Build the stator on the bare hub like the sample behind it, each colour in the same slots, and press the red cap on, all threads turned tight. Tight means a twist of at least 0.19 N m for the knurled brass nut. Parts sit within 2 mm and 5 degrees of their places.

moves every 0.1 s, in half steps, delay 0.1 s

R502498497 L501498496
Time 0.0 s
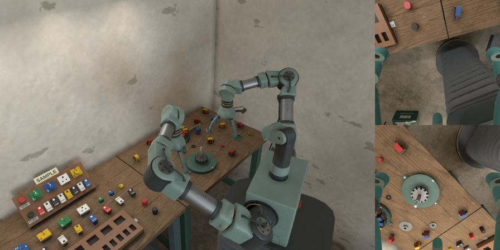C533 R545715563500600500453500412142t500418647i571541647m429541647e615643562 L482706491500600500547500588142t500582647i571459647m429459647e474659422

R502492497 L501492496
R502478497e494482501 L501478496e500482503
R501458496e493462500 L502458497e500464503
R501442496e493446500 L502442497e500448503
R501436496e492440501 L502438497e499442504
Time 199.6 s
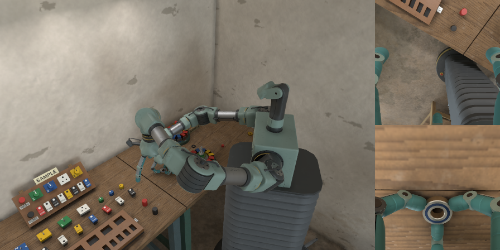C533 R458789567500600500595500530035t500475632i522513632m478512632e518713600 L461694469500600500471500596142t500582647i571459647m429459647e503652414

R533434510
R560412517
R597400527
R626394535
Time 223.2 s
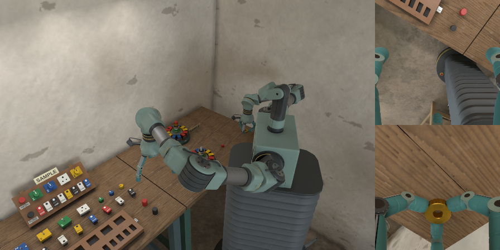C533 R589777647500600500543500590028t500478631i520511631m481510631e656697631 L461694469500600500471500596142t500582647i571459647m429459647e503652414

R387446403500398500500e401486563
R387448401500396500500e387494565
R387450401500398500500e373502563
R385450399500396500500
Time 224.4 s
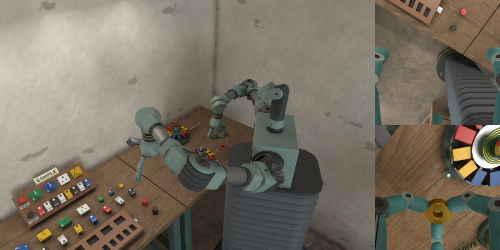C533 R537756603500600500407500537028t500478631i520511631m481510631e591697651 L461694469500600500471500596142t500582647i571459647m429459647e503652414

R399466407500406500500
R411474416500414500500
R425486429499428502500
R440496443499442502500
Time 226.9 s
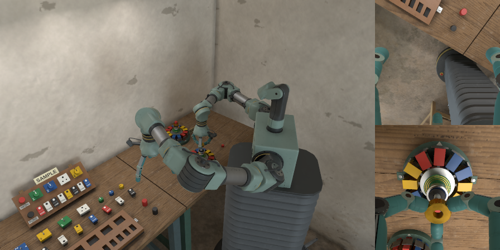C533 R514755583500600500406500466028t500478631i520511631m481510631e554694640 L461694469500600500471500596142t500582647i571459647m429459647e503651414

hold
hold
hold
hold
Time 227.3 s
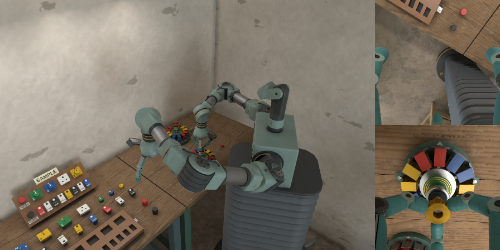C533 R514757583500600500406500466028t500478631i520511631m481510631e554695640 L461694469500600500471500596142t500582647i571459647m429459647e503651414

hold
R503506500
R503514500
R503520500
R503518500
hold
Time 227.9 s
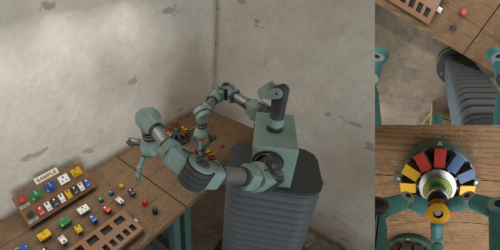C533 R514759583500600500406500466028t500478631i520511631m481510631e554696640 L461694469500600500471500596142t500582647i571459647m429459647e503651414

hold
R501500498
hold
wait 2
R501496498500548500500
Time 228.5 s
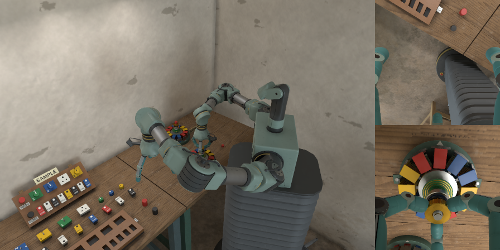C533 R514761583500600500406500466028t500478631i520511631m481510631e554697640 L461694469500600500471500596142t500582647i571459647m429459647e503651414

R501494498500596500500
R501494498500638500500
R501494498500654500500
R500494500500660500500
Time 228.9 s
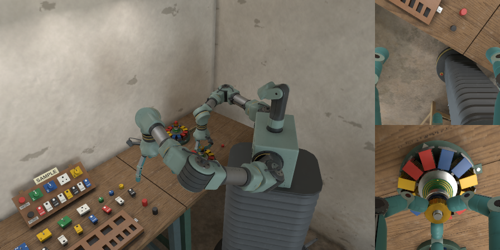C533 R514761583500600500401500511028t500478631i520510632m481510631e554699640 L461694469500600500471500596142t500582647i571459647m429459647e503652414

R501494498500662500500
R500494500500664500500
R501494498500664500500e499542494
R500496500500664500500
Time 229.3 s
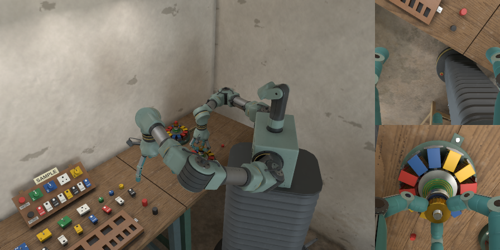C533 R514761583500600500443500582028t500478632i520510632m481510631e555704640 L461694469500600500471500596142t500582647i571459647m429459647e503651414

R501496498500664500500
R501496498502664501500
R501496498502664501500
R500496500500664500500e497546488
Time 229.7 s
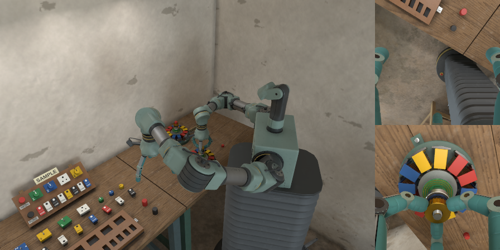C533 R514761583500600500535500594028t500478632i520510632m480510632e555712639 L461694469500600500471500596142t500582647i571459647m429459647e503652414

R500496500500664500500
R500496500500664500500t500504498m508495495
R500494500500664500500
R501496498500662500500
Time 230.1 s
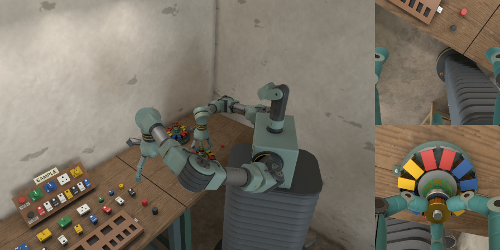C533 R514761583500600500590500544028t500478632i519510632m480510632e555717638 L461694469500600500471500596142t500582647i571459647m429459647e503652414

R503496500500658500500e497520490
R503496500500656500500e498506496
R503496500500656500500e497498498
R501496498500656500500e497500498
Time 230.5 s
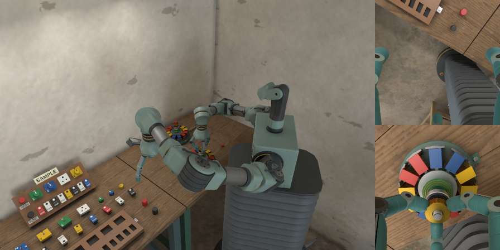C533 R514761583500600500593500463028t500478632i520511632m480510632e555722636 L461694469500600500471500596142t500582647i571459647m429459647e503652414

R501496498500656500500e496496499
R501496498500656500500e497498500
R502496501500656500500e497500498
R502496501500656500500e498502499
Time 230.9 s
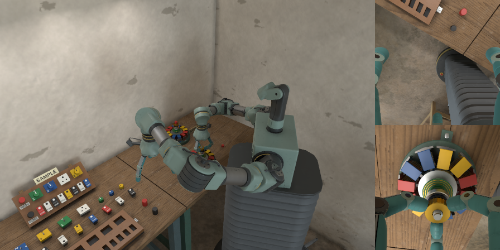C533 R514761583500600500537500407028t500478632i520510632m481510632e555721636 L461694469500600500471500596142t500582647i571459647m429459647e503652414

R503496500500656500500e497502498
R501496498500656500500e495502496
R501496498500656500500
R501496498500658500500t500502499i495498498m504497498
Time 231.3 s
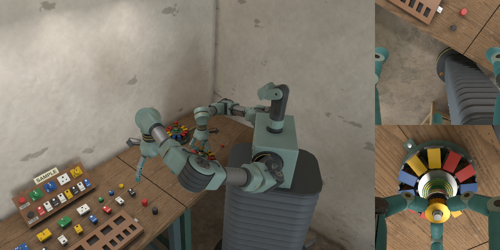C533 R514761583500600500457500410028t500478632i520510632m481510632e555722636 L461694469500600500471500596142t500582647i571459647m429459647e503652414

R501496498500660500500t500501500i499500500m501500500
R503496500500618500500t500499500i501501500m499501500e499518494
R503496500500526500500t500498500i502502500m498502500e500482507
R503496500500434500500t500497499i503502499m497502499
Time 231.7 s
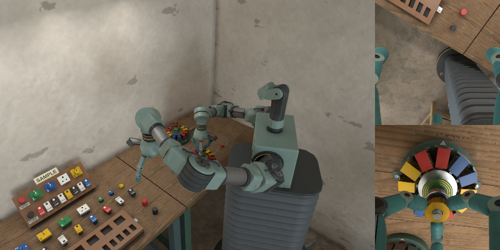C533 R514761583500600500407500463031t500476633i521511633m480511632e554726634 L461694469500600500471500596142t500582647i571459647m429459647e503652414

R503498500500370500500
R503498500500344500500t500498500i501501500m498501500
R503498500498336499500
R503498500500332500500i500501501m499501501
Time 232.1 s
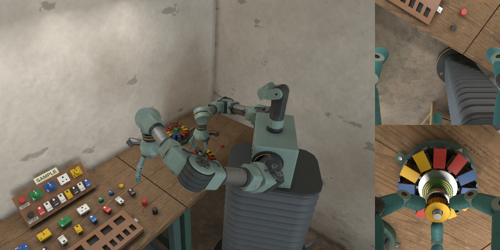C533 R514761583500600501444500417037t500473632i523512632m477513632e555719637 L461694469500600500471500596142t500582647i571459647m429459647e503652414

R501498498500332500500
R501498498500330500500
R501496498500332500500
R503496500500330500500
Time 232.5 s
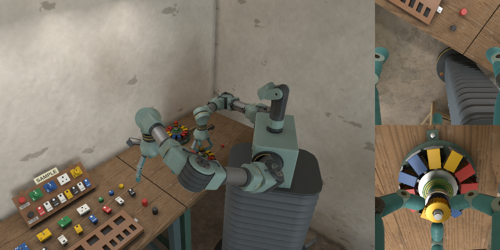C533 R514761583500600500529500404038t500473632i524513633m476513632e555712639 L461694469500600500471500596142t500582647i571459647m429459647e503652414

R503496500500330500500
R503498500500330500500
R503498500500332500500
R503498500500332500500
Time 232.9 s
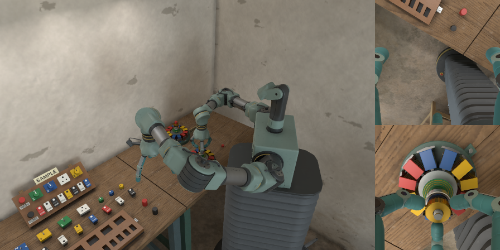C533 R514761583500600500593500463038t500473632i524513633m476513632e555705640 L461694469500600500471500596142t500582647i571459647m429459647e503652414

R503496500500332500500
R503496500500330500500
R503496500500330500500
R501498498500330500500
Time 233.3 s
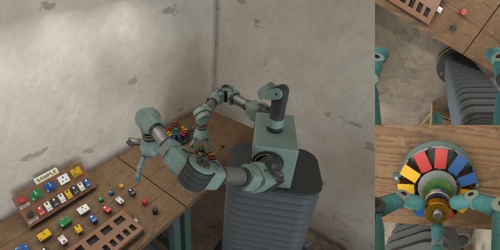C533 R514761583500600500588500548038t500473632i524513633m476513632e554699640 L461694469500600500471500596142t500582647i571459647m429459647e503652414

R501498498500330500500
R501498498500330500500
R503498500500330500500
R503498500500330500500t500505500i495498500m504498500
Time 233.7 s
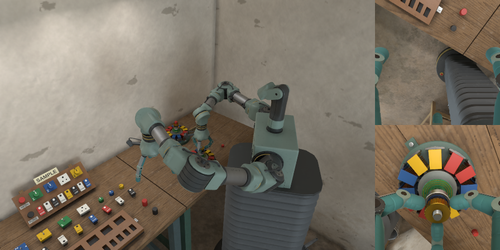C533 R514761583500600500517500598038t500473632i524513633m476513632e554694640 L461694469500600500471500596142t500582647i571459647m429459647e503652414

R503496500500330500500
R503496500500354500500t500504500i495497500m504498500
R503496500500400500500t500498500i496497500m504498500
Rt500499500i498499499m502499499
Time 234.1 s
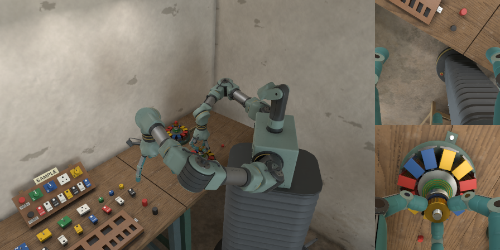C533 R514761583500600500438500578031t500477633i519512633m479512633e553689640 L461694469500600500471500596142t500582647i571459647m429459647e503652414

R503498500t500503498i495497496m505498497
Rt500506497i492495494m508496495
R501498498500498500500t500506497i491494494m509496495
hold
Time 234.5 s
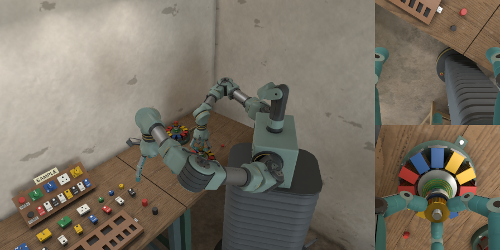C533 R514761583500600500427500568029t500477632i519512632m480510632e553688639 L461694469500600500471500596142t500582647i571459647m429459647e503652414

hold
R501496498500550500500
R501496498500598500500
R503498500500642500500
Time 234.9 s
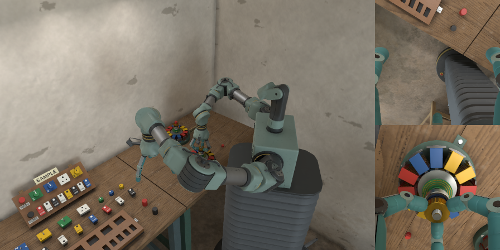C533 R514761583500600500433500575028t500477632i519511632m481511632e553688639 L461694469500600500471500596142t500582647i571459647m429459647e503652414

R501498498500660500500e502526504
R501496498502666501500
R501496498502670501500
R501498498502670501500
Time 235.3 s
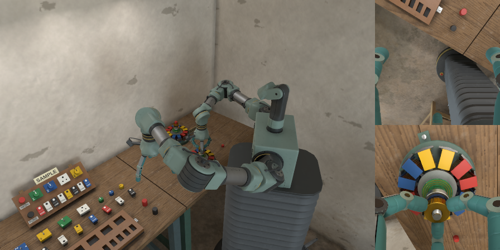C533 R514761583500600500509500600028t500477632i519510632m481511632e554692640 L461694469500600500471500596142t500582647i571459647m429459647e503652414

R501498498500670500500
R501498498500670500500i491497495m507494495
R501498498500670500500
R501498498500670500500
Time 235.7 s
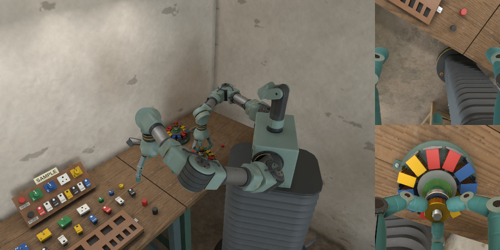C533 R514761583500600500583500556028t500477631i519511632m481511632e554697640 L461694469500600500471500596142t500582647i571459647m429459647e503652414

R501496498500670500500
R500496500500670500500
R500496500500670500500
R500496500500670500500
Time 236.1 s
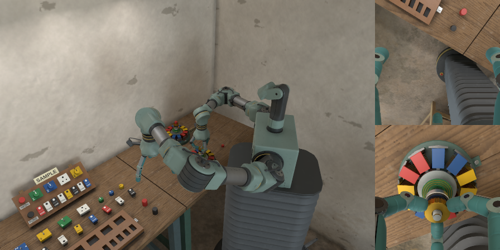C533 R514761583500600499596500470028t500477631i518511632m481511632e555703640 L461694469500600500471500596142t500582647i571459647m429459647e503652414

R500498500500670500500
R500496500500670500500
R500496500500670500500
R500496500500670500500
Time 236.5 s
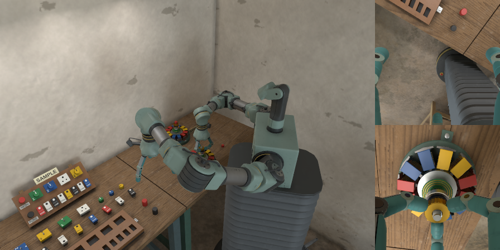C533 R514761583500600499537500407028t500477631i518511632m481511632e555709640 L461694469500600500471500596142t500582647i571459647m429459647e503652414

R500498500500670500500
R500498500500670500500
R500496500500670500500t500503499i493497497m506496497
R500496500500670500500t500501499i497499499m502499499
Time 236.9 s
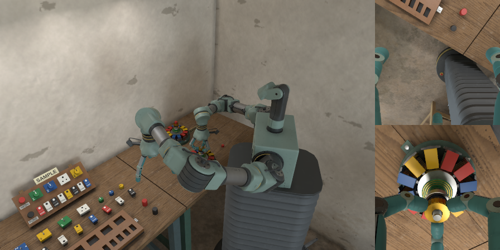C533 R514761583500600500451500413028t500477631i518511632m481511632e555716638 L461694469500600500471500596142t500582647i571459647m429459647e503652414

R502498501500654500500t500499500i500501500m499500500
R502498501500572500500t500498500i501501500m498501500
R503498500500476500500t500497500i502502500m497501500
R503498500500394500500i502502500m497502500
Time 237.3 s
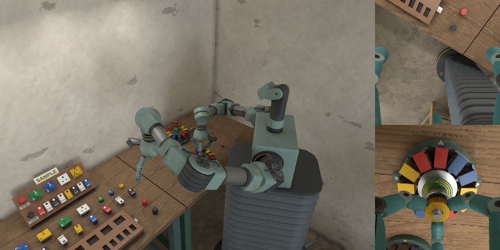C533 R514761583500600500407500463032t500475632i521512633m480512632e555722636 L461694469500600500471500596142t500582647i571459647m429459647e503652414

R503498500500352500500i502501499m498501500
R503498500500336500500i502501499
R503496500500332500500m499501500
R501496498500332500500i501500500
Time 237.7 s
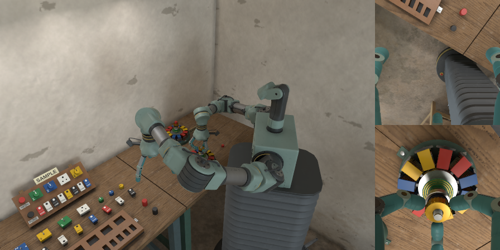C533 R514761583500600500455500411037t500473632i523514632m477513632e555717638 L461694469500600500471500596142t500582647i571459647m429459647e503652414

R503496500500332500500
R503498500500332500500
R503498500500330500500
R501498498500330500500
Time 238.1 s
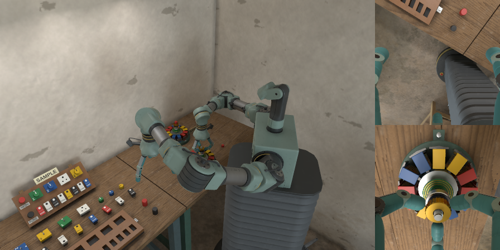C533 R514761583500600500541500409038t500473632i523514632m476514632e555710639 L461694469500600500471500596142t500582647i571459647m429459647e503652414

R501498498500330500500
R503498500500330500500
R503496500500332500500
R503496500500332500500
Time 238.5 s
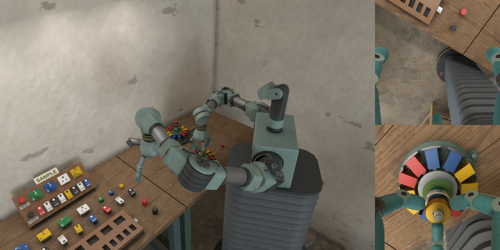C533 R514761583500600500597500475038t500473632i523514632m476514632e554704640 L461694469500600500471500596142t500582647i571459647m429459647e503652414

R503496500500332500500
R503498500500330500500
R501498498499330502500
R501498498499330502500
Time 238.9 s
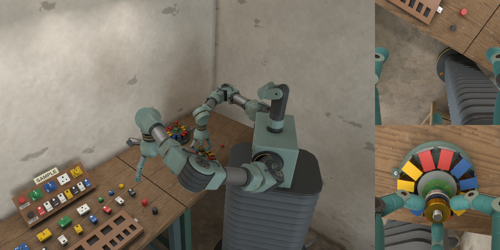C533 R514761583501600500581499559038t500473632i523514632m476514632e554698640 L461694469500600500471500596142t500582647i571459647m429459647e503652414

R501498498499330502500
R503496500500330500500
R503496500500330500500t500504500i497498500m503498500
R503496500500330500500t500505500i496498500m504498500
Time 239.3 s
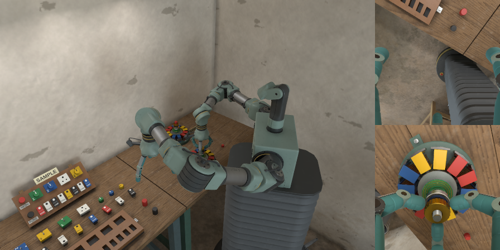C533 R514761583500600500504500600038t500473632i523514632m477514632e554693640 L461694469500600500471500596142t500582647i571459647m429459647e503652414

R503498500500340500500i496498500m504498500
R503498500500380500500t500498500i496498500m504498500
Ri499499500m500500501
Rt500501499i498498498m503499498
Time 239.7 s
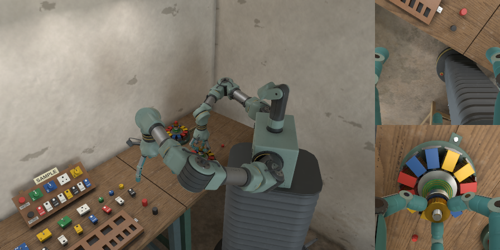C533 R514761583500600500433500574031t500475632i519512633m480511633e553688639 L461694469500600500471500596142t500582647i571459647m429459647e503652414

R501498498500490500500t500505498i494496496m507497496
hold
hold
R503498500500548500500
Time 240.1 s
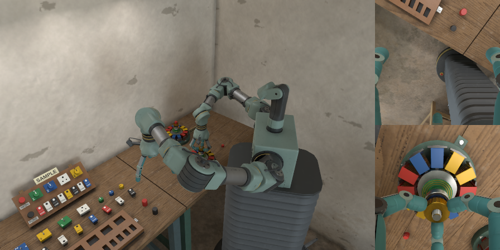C533 R514761583500600500427500568030t500476632i518512632m480511632e553687639 L461694469500600500471500596142t500582647i571459647m429459647e503652414

R503498500500598500500
R503498500500642500500
R501498498500660500500
R501498498502666501500
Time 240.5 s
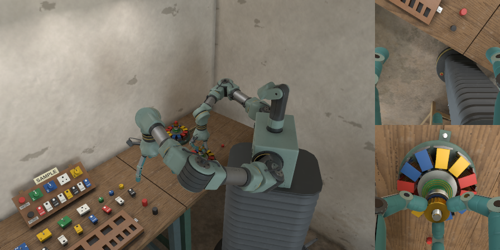C533 R514761583500600500466500594029t500476632i519511632m481512632e553689640 L461694469500600500471500596142t500582647i571459647m429459647e503652414

R501496498502670501500t500504498i493497496m506495496
R501496498500670500500t500505498i492497496m507494496
R501496498500670500500m507493495
R501498498500670500500i492497496
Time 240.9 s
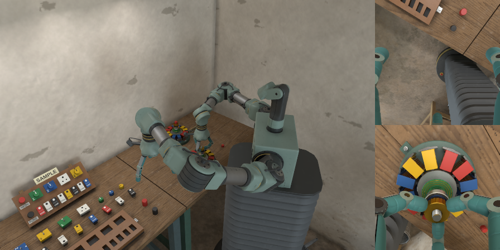C533 R514761583500600500551500586029t500477632i519511632m481512632e554695640 L461694469500600500471500596142t500582647i571459647m429459647e503652414

R501498498500670500500i492497496
R501498498500670500500
R501496498500670500500
R501496498500670500500
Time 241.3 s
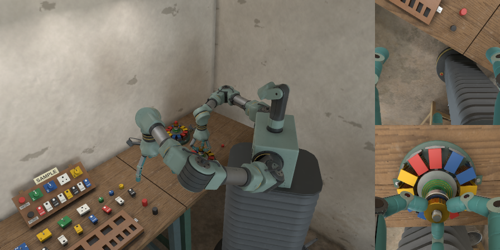C533 R514761583500600499599500514028t500477632i518511632m481512632e555701640 L461694469500600500471500596142t500582647i571459647m429459647e503652414

R500498497500670500500
R498498499500670500500
R500498500500670500500
R500496500500670500500
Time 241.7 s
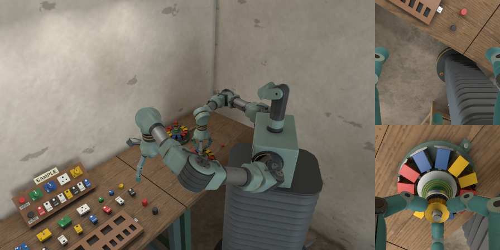C533 R514761583500600499573500432028t500477632i518511632m481512632e555707640 L461694469500600500471500596142t500582647i571459647m429459647e503652414

R500498500500670500500
R500498500500670500500
R500498500500670500500
R500498500500670500500
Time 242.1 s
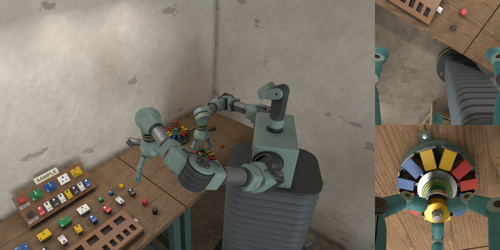C533 R514762583500600500493500400028t500477632i518511632m481512632e555714639 L461694469500600500471500596142t500582647i571459647m429459647e503652414

R500498500500670500500t500504498i493498497m505495497
R500498500500670500500t500501499i498499499m502498499
R502496501500654500500t500499500i501500500m499500500
R502498501500572500500t500498500i502501500m498501500
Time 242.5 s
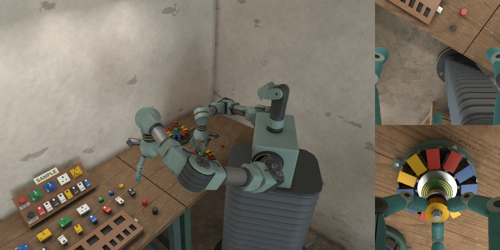C533 R514761583500600500418500443030t500476632i519511632m481512632e555720637 L461694469500600500471500596142t500582647i571459647m429459647e503652414

R503498500500474500500t500497500i502502500m497502500
R503498500500392500500t500497500
R503498500500352500500m498501500
R503496500500336500500i502501500
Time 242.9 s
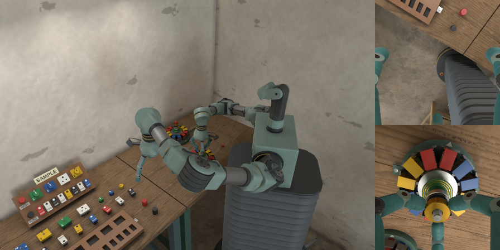C533 R514762583500600500422500438036t500473632i522513632m478513632e555721636 L461694469500600500471500596142t500582647i571459647m429459647e503652414

R503498500500334500500
R501496498500332500500m499500500
R501498498500332500500
R503496500500330500500t500500501
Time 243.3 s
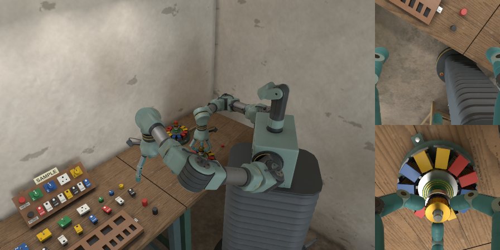C533 R514762583500600500498500400038t500473632i523514632m477513632e555714639 L461694469500600500471500596142t500582647i571459647m429459647e503652414

R503498500500330500500
R503498500500330500500
R503498500500332500500
R503496500500332500500
